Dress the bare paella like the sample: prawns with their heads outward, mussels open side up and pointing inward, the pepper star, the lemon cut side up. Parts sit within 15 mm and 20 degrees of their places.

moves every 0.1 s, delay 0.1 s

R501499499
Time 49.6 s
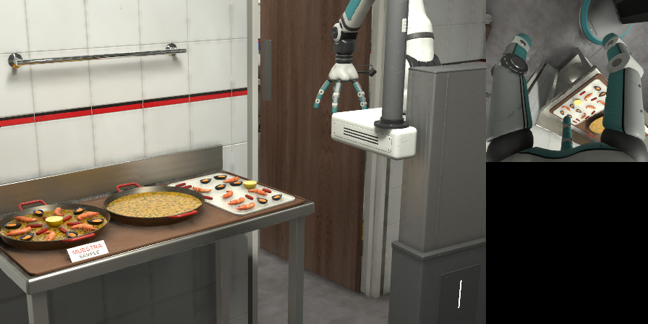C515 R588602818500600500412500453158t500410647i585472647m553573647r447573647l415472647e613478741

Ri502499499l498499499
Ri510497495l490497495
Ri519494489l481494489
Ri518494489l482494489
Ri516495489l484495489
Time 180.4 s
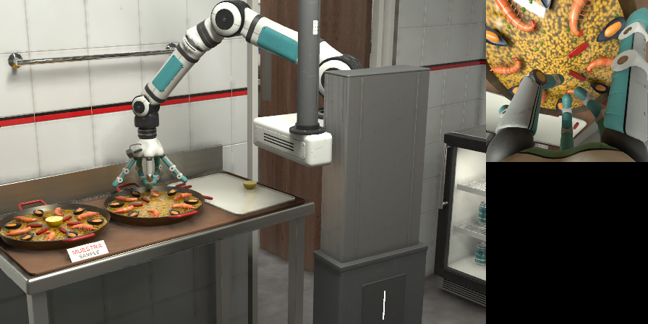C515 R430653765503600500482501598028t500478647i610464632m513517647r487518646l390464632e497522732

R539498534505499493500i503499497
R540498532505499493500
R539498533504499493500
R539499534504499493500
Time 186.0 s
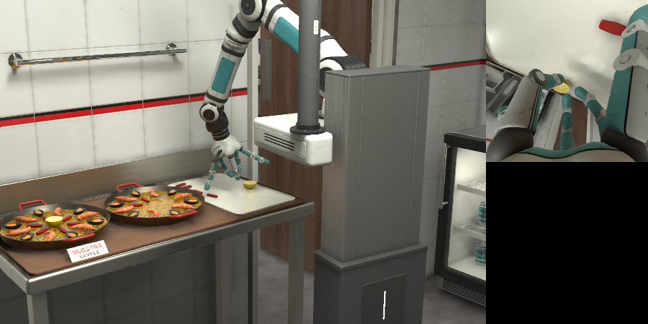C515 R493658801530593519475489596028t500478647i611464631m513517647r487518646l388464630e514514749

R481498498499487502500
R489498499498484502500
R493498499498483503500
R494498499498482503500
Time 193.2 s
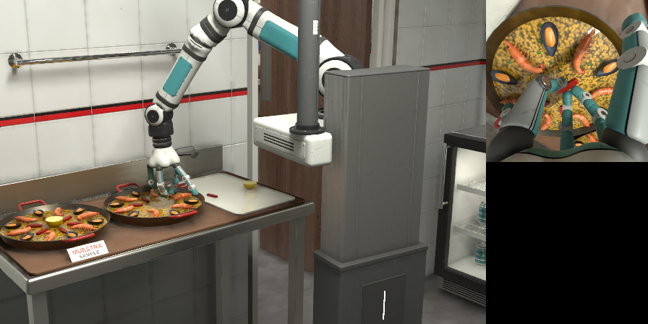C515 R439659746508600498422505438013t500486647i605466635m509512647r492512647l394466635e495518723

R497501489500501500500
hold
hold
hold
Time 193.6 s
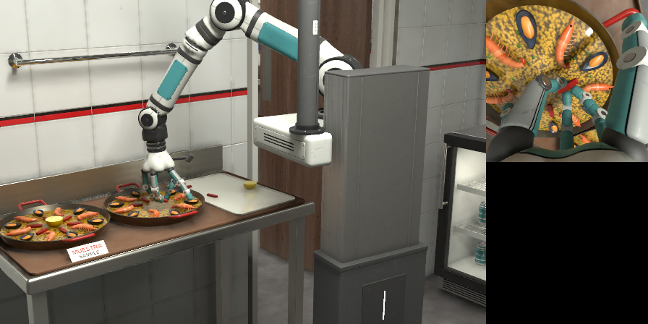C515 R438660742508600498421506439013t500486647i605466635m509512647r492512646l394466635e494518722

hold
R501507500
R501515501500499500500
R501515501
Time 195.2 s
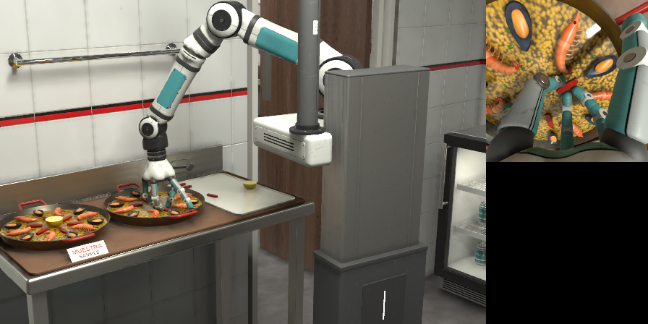C515 R438667742508600498422505438020t500482647i606466635m511514647r490515646l394466635e492524723

R501498500
R501495500
R502490501i502499498l498499498
R507484505l495499496
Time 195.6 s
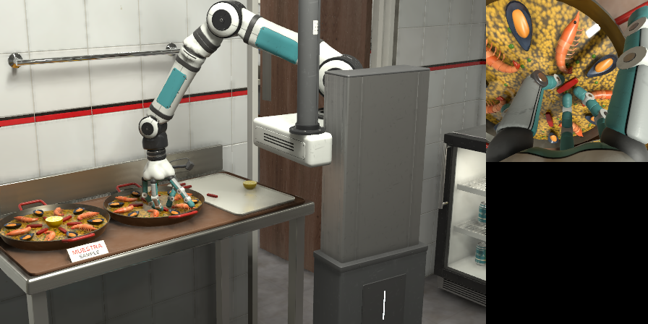C515 R438666742508600498422505438024t500480647i610464631m512516647r489516646l393465634e492523723

R512479512500498501500t500499499m501502500r499501500l495498495
R520482523500496501500t500498499i501500499l494498495
R527488532500494501500i501500499r499501500
R530493537499493501500t500499500r499501500
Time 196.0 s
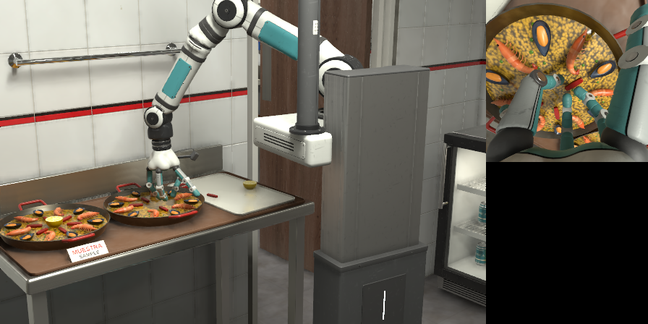C515 R444659750507600498424504435027t500478646i612464630m513517647r488517646l389464631e499515728

R530496538499493501500l499500499
R531497537500494501500
R531499537500494501500
R531500537500493501500
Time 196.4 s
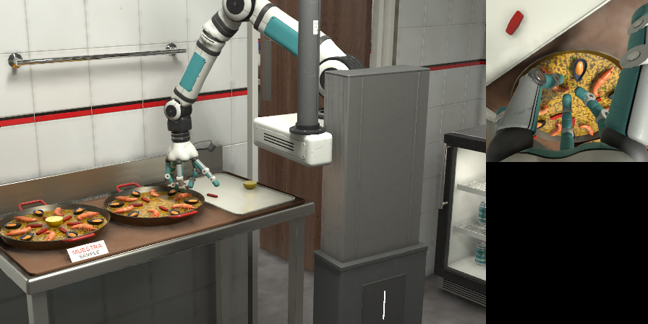C515 R455657765506600498430502428028t500478646i613463629m513517647r487518646l387463629e504513735

R531502537500493501500
R529505534500494501500
R526507531500495501500
R520506524500496501500
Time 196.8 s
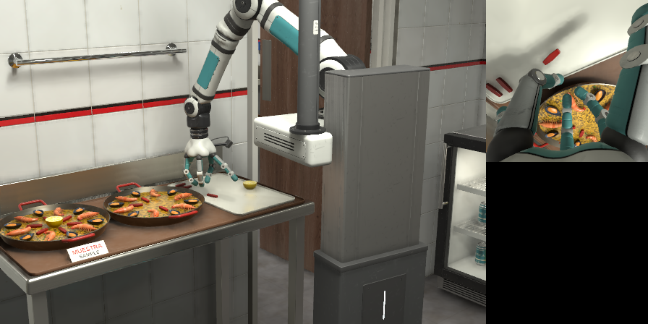C515 R468659781504600497438500422028t500478646i613463629m513517647r487518646l387464629e511513744

R514504516500497501500
R507502507
hold
hold
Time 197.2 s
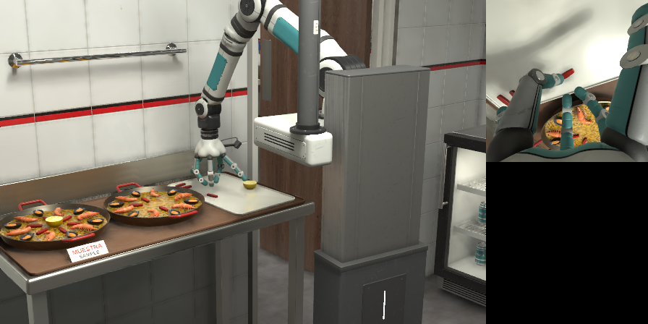C515 R474661789503600497442499419028t500478646i613463629m513517647r487518646l387464629e514515749

hold
R502499500
hold
hold
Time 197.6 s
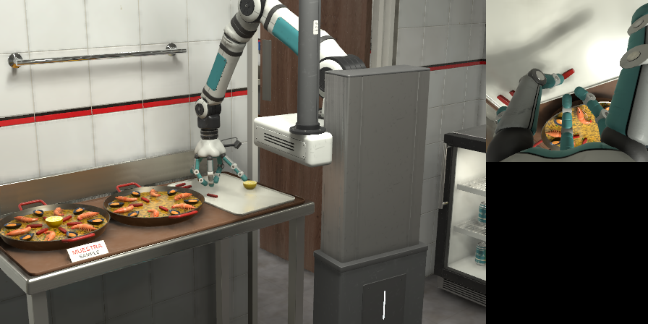C515 R474661789503600497441500419028t500478646i613463629m513517647r487518646l387464629e514515749

hold
R501509500500501500500
R501520501500502500500
R501522501
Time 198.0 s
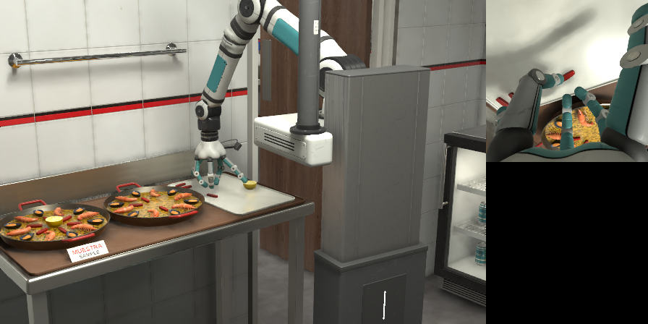C515 R474664789503600497441500420028t500478646i613463629m513517647r487518646l387464629e513516750

R501518500t500501500m499499500r501499500
R501513500t500505500m497496500r503496500
R502508499
Rt500505500m497496500r503496500
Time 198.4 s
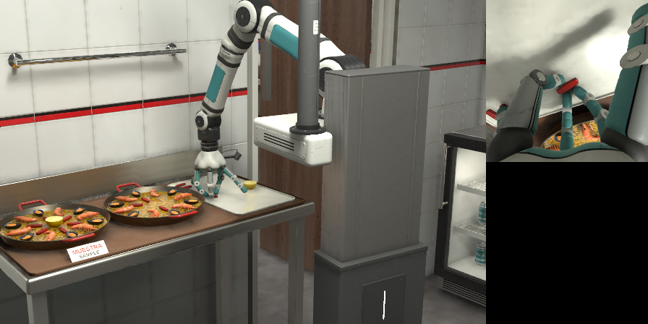C515 R474672789503600497440500420021t500482646i613463629m511515647r490515646l387464629e511523753

R502502499t500504500m497496499r502496500
Rt500504501m497496500r502497501
Rt500504500m497496500r502497500
Rt500500499m499500500r499500500
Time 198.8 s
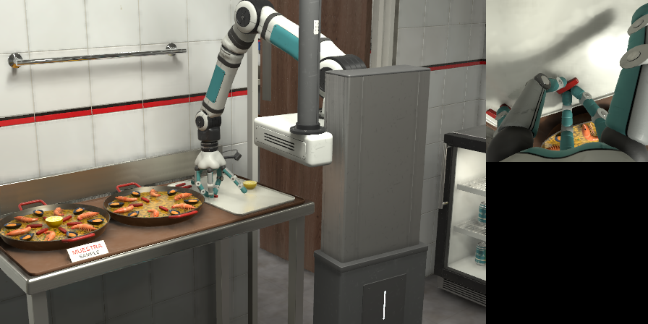C515 R474672790503600498440500420013t500486647i613463629m509512647r492512647l387464629e511523753

Rt500501498i498501502m499498498r500499499l502501502
R502501499i496501504m499499498l504501504
R502499499m499499499l505501504
R502496499i495501504l503501503
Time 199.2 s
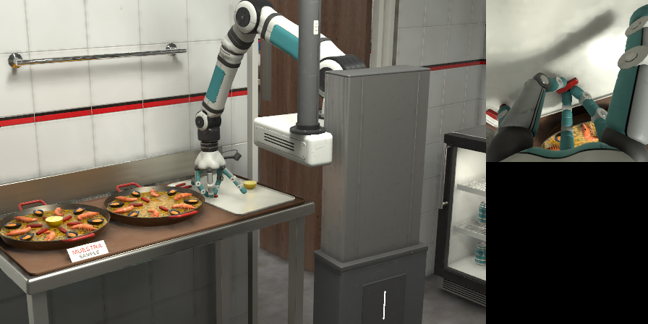C515 R474672789503600497440500420013t500485646i610464632m508511646r492511646l390464632e511523753

R502494499i499500501
R501489499l502501501
R500484498i499501501l500500499
R498478495501496500500i500501500l500500499
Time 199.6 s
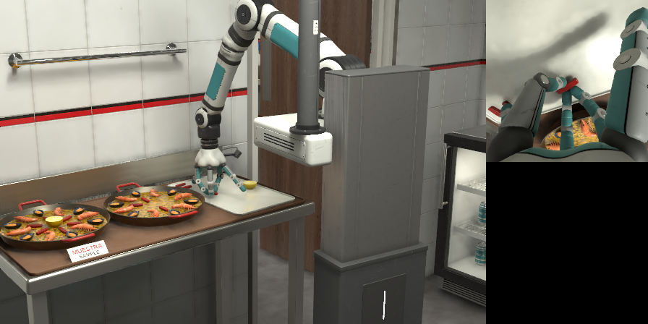C515 R474669789503600497440500420013t500485646i609464633m508512646r491512646l393465635e512521752

R494475491501492499500l501500501
R487478484500488498500i499500500
R481483477500484499500i498500502m500499500
R478489473501482499500
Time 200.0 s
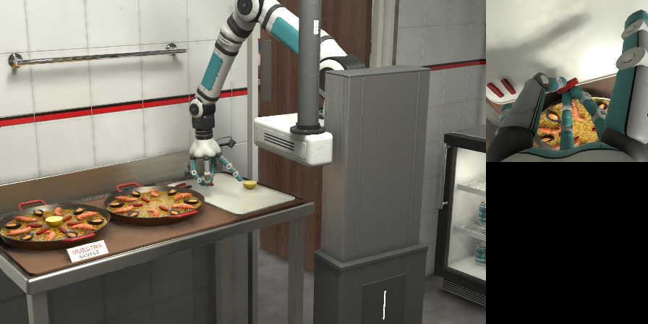C515 R469659784505600499452501412013t500485646i607465634m508512646r491512646l394465635e512514747

R477494472501482499500
R476497471500483499500t500502500i501500499m499498499
R476498471500483499500
R476500471501483499500
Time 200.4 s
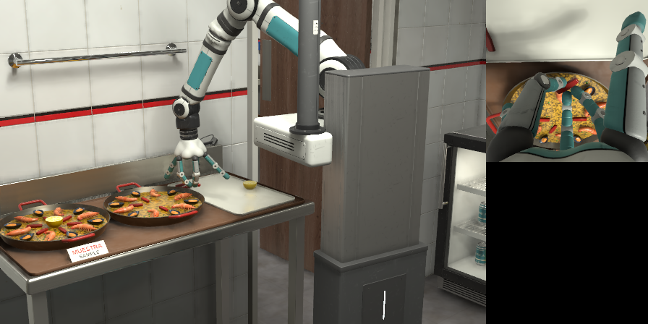C515 R458657772507600501478503403013t500485646i606466635m508512647r491512646l394466635e506513738

R477502472501483500500
R479504473501484500500
R481504476501485500500
R484504481501489500500
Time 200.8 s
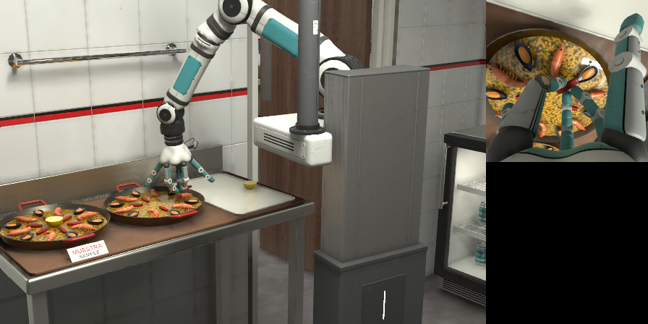C515 R448659760507600505503505400013t500485647i605466636m508512647r491512646l394466635e500515730

R489503487500492500500
R496501493
hold
hold
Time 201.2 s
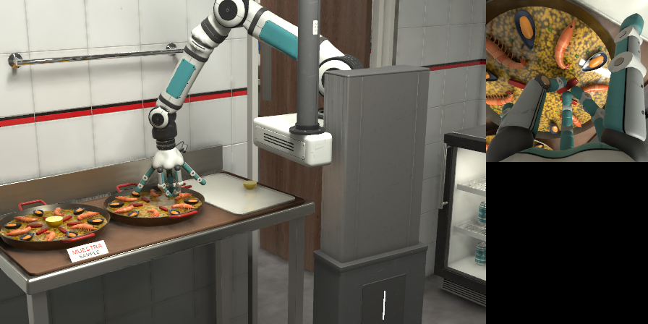C515 R444660755507600506513505401013t500485647i605466636m508512647r491512646l394466635e497517727

hold
hold
R500507499500499500500
R499515499
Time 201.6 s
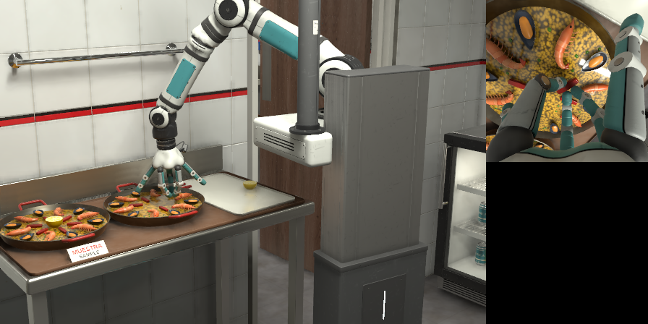C515 R444660755507600506513505401013t500485647i605466636m508512647r491512646l394466635e497517727

R500515500500499500500
R501510500
R502505500
R502502499i503499498m500498499
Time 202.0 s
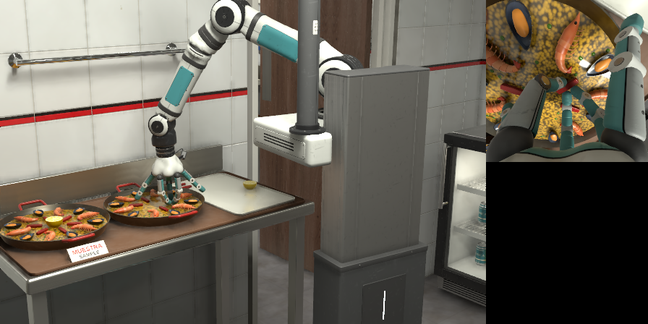C515 R443667755507600506514505401013t500485647i605466636m508512647r491512646l394466635e495521727

Rt500501500i501500499m500499500
Rt500499500i499500500m500501500r500501500
R501499500i499500501m500501500r499501500
Rt500499500m501501500r499501500
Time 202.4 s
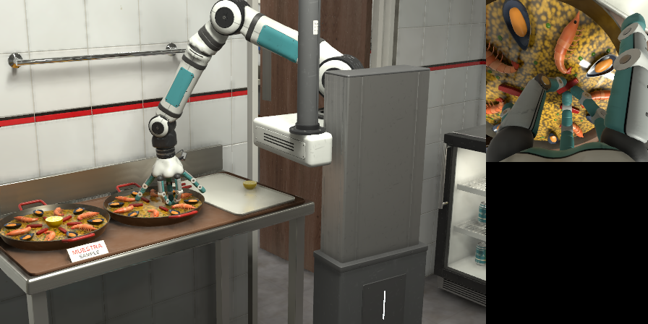C515 R443667755507600506514505401014t500485647i605466636m509512647r491512646l394466635e494522727

Rt500499500m501501500r499501500
Rt500496500m503503500r498503500
Ri503499497m503504500r498503500l496499497
Ri505498495m502503500l495498495
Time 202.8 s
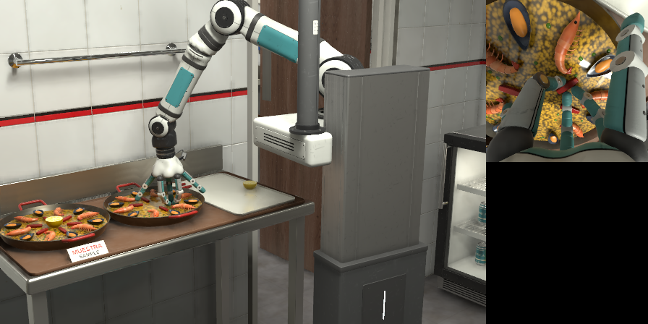C515 R443667755507600506514505401019t500482647i606466636m510514647r490514646l394466635e494522728

Ri504499496l495498495
Rl497499497
R501495500l498500498
R502490501i503499497
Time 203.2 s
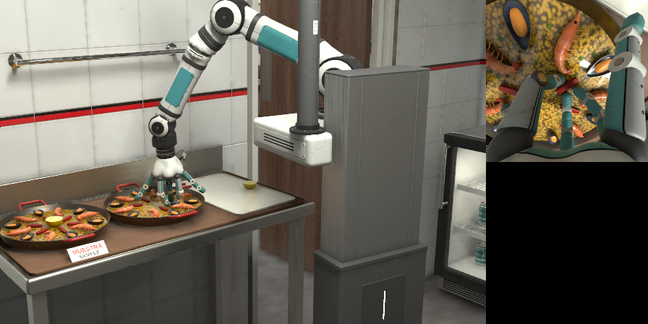C515 R443666755507600506514505401023t500480647i606466636m512516647r489515646l392465633e495522727

R503483507500502500500
R504480513500506500500t500498500m501501500r499502501l495498495
R504483523500511501500t500495500m503504500r497505501
R505488531499515502500t500492500m505507500r495507500
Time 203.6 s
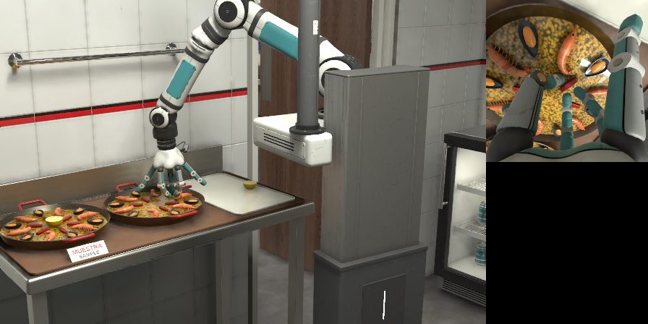C515 R444660759507600506508505400025t500479647i604466637m512516647r488516646l393465634e497518728

R506492535499517502500t500492500m505507500r495507500
R506496535499518501500
R506498535500518501500
R506498535500517502500l498499498
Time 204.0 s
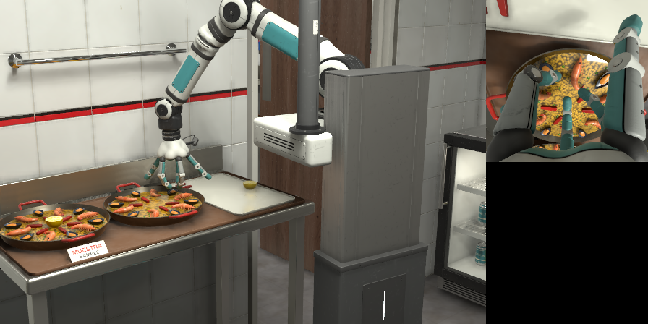C515 R446658775506600502481503402042t500471647i604466637m517523647r483523647l392465633e501519736

R507497535500517502500
R507498535500518501500
R506500535500518502500
R506500535500517502500
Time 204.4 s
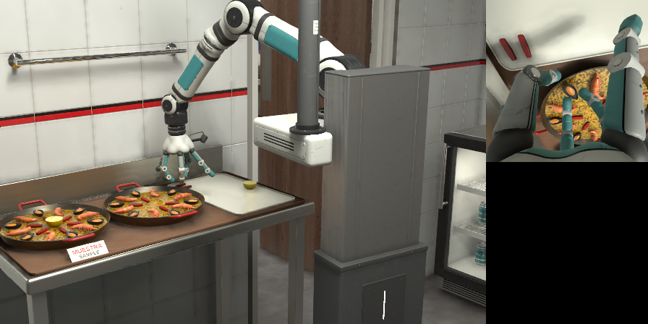C515 R448657790504600500456502410043t500471647i604466637m517524647r483524647l392465634e504523744

R507502535500517502500
R506503535500517502500
R506505533501516501500
R506505529501515501500
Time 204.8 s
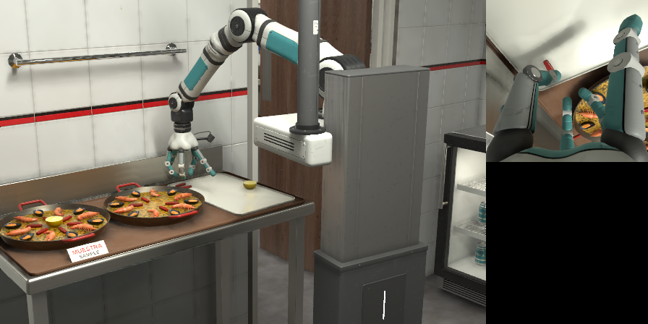C515 R450659806501600499434500425043t500471647i604466637m517524647r483524647l392465634e507529752

R505504522501511502500
R503503516501507501500
R502502508500504500500
hold
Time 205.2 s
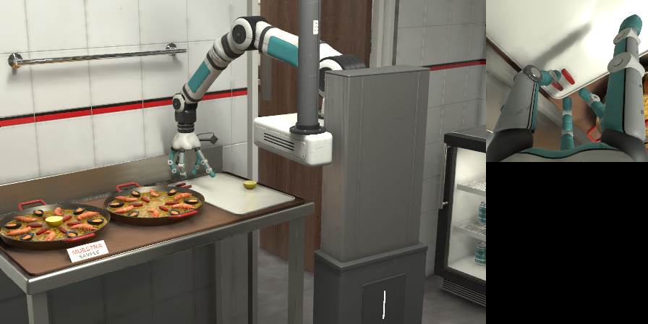C515 R452661815500600500423500436043t500471647i604466637m517524647r483524647l392465634e508536757

hold
hold
hold
R502509499
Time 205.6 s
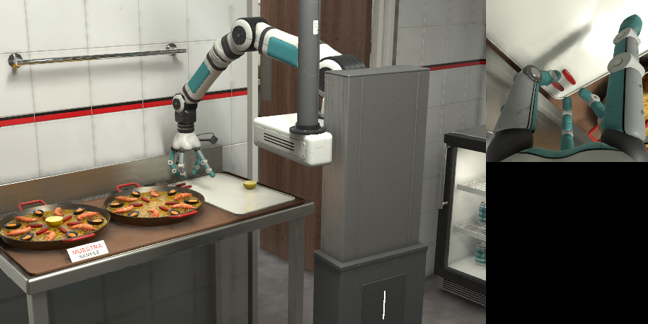C515 R451661815500600500423500436043t500471647i604466637m517524647r483524647l392465634e508536757

R502520499
R502522499
R501518499t500502500i508497492m499499500r501498500l495499495
R502512499501500501500t500506500m497496500r503496500
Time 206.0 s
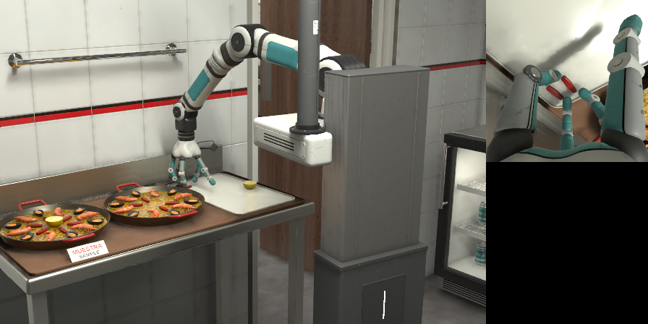C515 R452670815500600500423500436043t500471647i605466636m517524647r483524647l392465634e507543758

R502507499r503496500
R501502500t500506500m497496500r503495500
Rt500505500m497496500r503495500
Rt500505500m497496500
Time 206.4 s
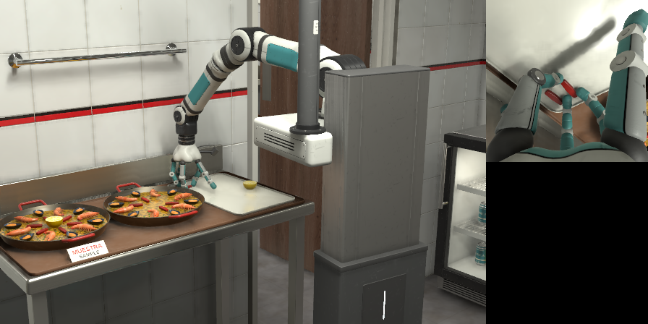C515 R452672815500600501423500436032t500477647i608465633m514520647r486519647l392465633e507544759

Rt500505500m497496500r503495500
Rt500502499m499499499r501499499
Rt500502499i503499497m499499499r502498499l497499497
R502501499t500502498i502499498l498499498
R502498499i501500499l499500499
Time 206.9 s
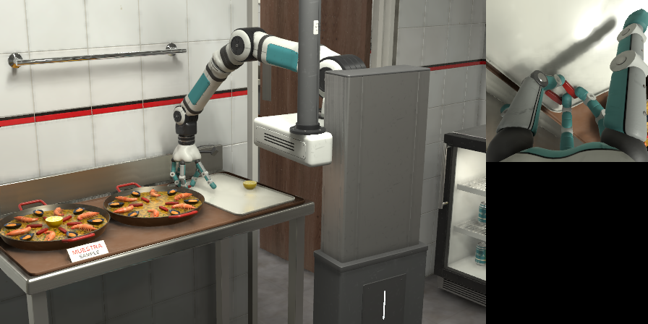C515 R451672815500600501423500436026t500480647i608465634m513518647r488517647l392465633e507544759

R502496499
R502494499
R502489499t500501500m498499499r502499499l498499498
R501484497
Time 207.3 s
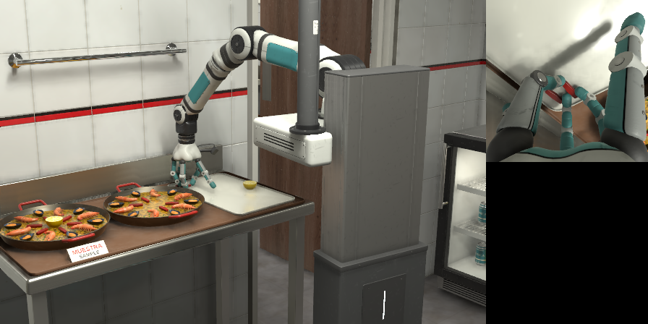C515 R452670815500600500423500436025t500481646i606466635m514518647r488516647l394466635e507543758

R499477492500497499500
R496472484501494499500
R492476471501490499500r502500499
R488484459502488498500
